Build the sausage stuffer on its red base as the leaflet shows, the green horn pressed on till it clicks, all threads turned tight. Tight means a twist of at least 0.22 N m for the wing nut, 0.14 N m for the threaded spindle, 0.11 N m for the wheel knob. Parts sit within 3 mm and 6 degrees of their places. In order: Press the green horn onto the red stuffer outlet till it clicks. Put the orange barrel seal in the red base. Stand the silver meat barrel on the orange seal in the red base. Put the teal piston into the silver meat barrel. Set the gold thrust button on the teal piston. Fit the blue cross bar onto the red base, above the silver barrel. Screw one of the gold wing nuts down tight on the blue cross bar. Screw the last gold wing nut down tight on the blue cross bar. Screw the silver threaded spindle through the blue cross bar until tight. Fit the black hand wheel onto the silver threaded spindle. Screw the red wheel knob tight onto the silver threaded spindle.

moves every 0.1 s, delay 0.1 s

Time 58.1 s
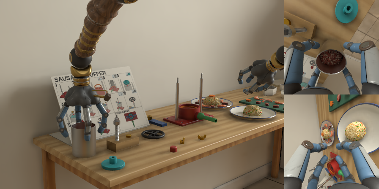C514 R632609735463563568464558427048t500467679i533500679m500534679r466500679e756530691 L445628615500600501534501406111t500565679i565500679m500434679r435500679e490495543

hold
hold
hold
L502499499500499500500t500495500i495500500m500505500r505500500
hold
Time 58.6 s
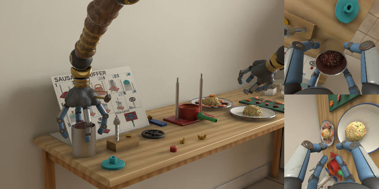C514 R632609735463563568464558427048t500467679i533500679m500534679r466500679e756530691 L445629615500600501535501406110t500565679i565500679m500435679r435500679e490495543

L502499500t500495500i495500500m500505500r505500500
Lt500495500i495500500m500505500r505500500
Lt500495500i495500500m500505500r505500500
Lt500495500i495500500m500505500r505500500
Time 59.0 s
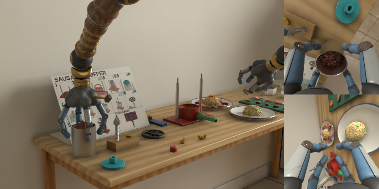C514 R632609735463563568464558427048t500467679i533500679m500534679r466500679e756530691 L445629615500600500535501406097t500558679i559500679m500441679r442500679e490495543

Lt500495500i495500500m500505500r505500500
Lt500495500i495500500m500506500r505500500
Lt500495500i495500500m500506500r505500500
Lt500499500i498500500m500502500r502500500
Lt500491497i487500496m500513496r512500496
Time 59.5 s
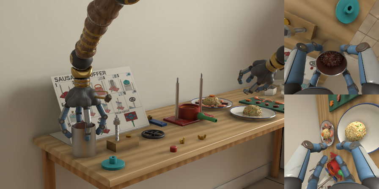C514 R632609735463563568464558427048t500467679i533500679m500534679r466500679e756530691 L445629615500600501535501406088t500553679i554500679m500445680r446500679e490495543

Lt500483494i476500492m500524492r524500492
Lt500478493i469500489m500531489r531500489
Lt500479493
Lr529500490
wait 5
L501497499
hold
hold
hold
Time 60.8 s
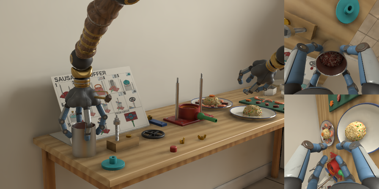C514 R632609735463563568464558427048t500467679i533500679m500534679r466500679e757530691 L445629615500600501535501406085t500551678i552500678m500447679r448500678e490495543

L501485499
L501470499e494479496
L500452500
L501439500
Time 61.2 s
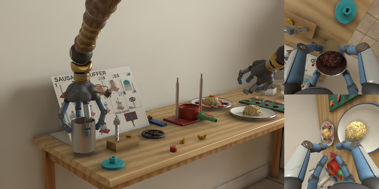C514 R632609735463563568464558427048t500467679i533500679m500534679r466500679e757530691 L445619614500600500535501406085t500551678i552500678m500447679r448500678e488487540

L502432500e494459487
L502431500e496455489
L502431500e498457490
Re498500502 L502431502e500461492
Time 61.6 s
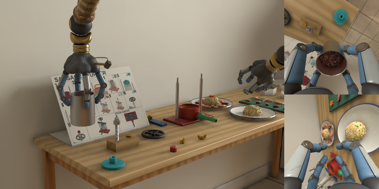C514 R632609735463563568464558427048t500467679i533500679m500534679r466500679e757530691 L445590614499600501535501406085t500551678i552500678m500447679r448500678e487468533

L507434506e501461495
L514437513e501463501
L526448525500501499500e500470510
L536462536500502499500e498479520
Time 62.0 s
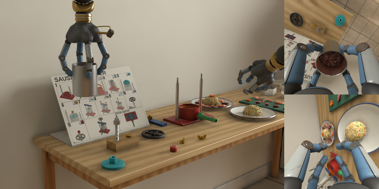C514 R632609735463563568464558427048t500467679i533500679m500534679r466500679e756530691 L451566620499600501535501406085t500552678i552500678m500447679r448500678e487452531

L542477543499502500500e496488529
L545489546500502500500e495495535
L546496546500502499500e495500539
L546497545500502500500e496502541
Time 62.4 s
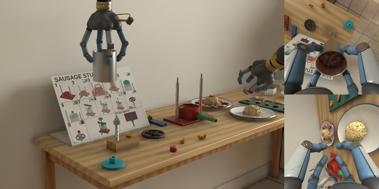C514 R632609736463563568464558427048t500467679i533500679m500534679r466500679e756530691 L470561639500600500532500405085t500551678i552500678m500447679r448500678e486448545

L546497544501502500500e498502542
L546496544501502500500e500501544
L546495544500502500500e501505545
L546495545500503500500e503505548
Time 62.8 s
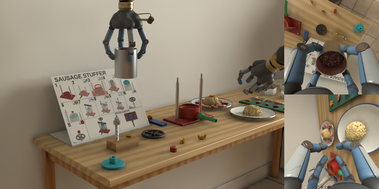C514 R632609735463563568464558427048t500467679i533500679m500534679r466500679e757530691 L490561659499600500529500404085t500551678i552500678m500447679r448500678e486448563

L545497545501503499500e506504550
L545497545e508506549
L545497545501502500500e510509549
L546496544501502500500e513508550
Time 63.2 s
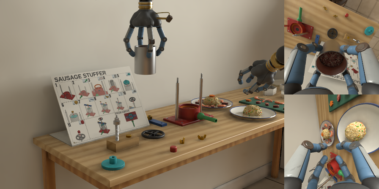C514 R632609736463563568464558427048t500467679i533500679m500534679r466500679e757530691 L510561679500600500526500403085t500551678i552500678m500447679r448500678e490451584

L545497543501502500500e516507550
L545496544501502500500e519507550
L545496545501502500500e523507552
L545497544501502500500e526508551
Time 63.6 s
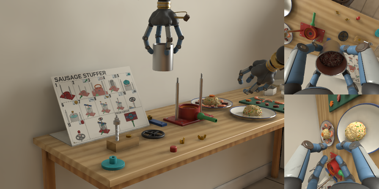C514 R632610736463563568464558427048t500467679i533500679m500534679r466500679e757530691 L530561699500600500523500403085t500551678i552500678m500447679r448500678e498453606

L544497543501502500500e528511549
L544498543501502500500e531513548
L543506542501502500500e534515546
L540517538501502500500e535520542
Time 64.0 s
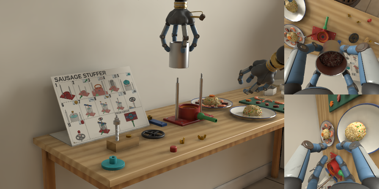C514 R632610736463563568464558427048t500467679i533500679m500534679r466500679e757530691 L549563719500600499520499402085t500551678i552500678m500447679r448500678e512458627

L530533529501502500500e532530535
L520547520e527535525
L509557509e520540515
L502558501e516540509
